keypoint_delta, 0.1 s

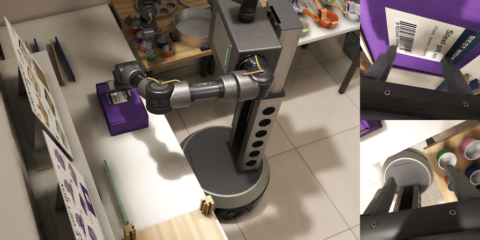R -63 1487 1584, 0 100 0, -21 0 98, 80. L -180 1579 1376, -17 88 44, -94 0 -35, 72. Base. Camera 1675, 5 79 61, 100 -6 0

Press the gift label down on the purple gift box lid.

R500500500 L500503500497499500505499503 B500500500
